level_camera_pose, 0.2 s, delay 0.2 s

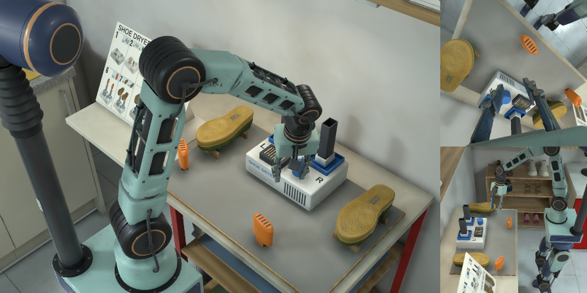R 151 982 981, -2 97 24, -99 1 -11, 51. Base. Camera 1187, -2 67 74, 100 3 0
R538746495498597524401501489051 B500500500

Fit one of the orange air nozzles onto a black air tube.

R525755479486595529412501453051
